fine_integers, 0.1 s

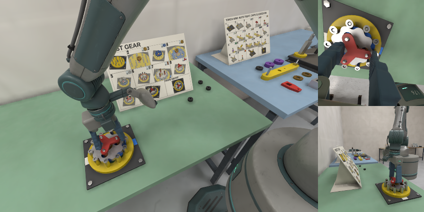R 498 297 75, -3 -11 -99, -28 -95 12, 65. Camera 175 368 499, 57 -45 -69, -65 -76 -4
49846,29669,7519,29955,-4260,-281,6515

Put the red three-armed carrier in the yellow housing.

49970,29685,7787,29892,-4250,-342,5922
